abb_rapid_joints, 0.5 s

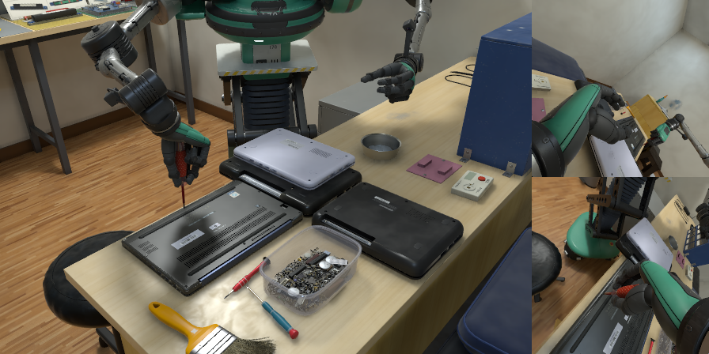R joints 70 37 -58 68 91 -103 -114, 530 -226 89, 16 -6 -99, -76 63 -16, 10, tips 16 33 124, 24 58 125, 7 56 125, -10 43 56, -22 42 51. L joints -66 59 32 138 41 22 95, 363 211 207, 37 -93 -2, -93 -36 -3, 42, tips 15 -18 124, 23 -75 126, 6 -75 125, -10 -40 66, -21 -39 60. Torso joints 227. Base. Camera 1373 -137 584, -85 8 -51, 11 99 -2
T_ROB_R: MoveAbsJ [70.2,37.1,-58.5,68.0,90.9,-103.1,-113.6], vmax, fine, tool0;
T_ROB_R: g_MoveTo 9.6;
T_ROB_R: Set_thumb [16.2,32.6,124.2];
T_ROB_R: Set_index [24.3,58.4,125.3];
T_ROB_R: Set_middle [6.7,56.0,124.7];
T_ROB_R: Set_ring [-9.8,43.5,55.8];
T_ROB_R: Set_little [-21.6,42.3,50.5];
T_ROB_L: MoveAbsJ [-66.4,58.5,31.6,137.7,41.0,22.1,94.9], vmax, fine, tool0;
T_ROB_L: g_MoveTo 41.8;
T_ROB_L: Set_thumb [14.5,-18.1,124.5];
T_ROB_L: Set_index [23.2,-74.8,125.6];
T_ROB_L: Set_middle [5.9,-74.9,125.4];
T_ROB_L: Set_ring [-10.2,-40.4,66.1];
T_ROB_L: Set_little [-21.4,-38.8,59.6];
Set_torso [227.1];
Set_base [0.0,0.0,0.0];

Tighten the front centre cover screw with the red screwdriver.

T_ROB_R: MoveAbsJ [61.5,45.7,-51.2,81.2,89.2,-85.0,-73.8], vmax, fine, tool0;
T_ROB_R: g_MoveTo 0.6;
T_ROB_R: Set_thumb [17.6,49.5,118.3];
T_ROB_R: Set_index [22.2,49.2,122.1];
T_ROB_R: Set_middle [6.3,52.7,123.6];
T_ROB_R: Set_ring [-9.9,43.6,55.7];
T_ROB_R: Set_little [-21.2,42.4,50.5];
T_ROB_L: g_MoveTo 42.0;
T_ROB_L: Set_thumb [14.6,-18.2,124.5];
T_ROB_L: Set_index [23.2,-74.9,125.5];
T_ROB_L: Set_middle [5.9,-75.0,125.4];
T_ROB_L: Set_ring [-10.2,-40.5,65.6];
T_ROB_L: Set_little [-21.1,-38.8,59.6];
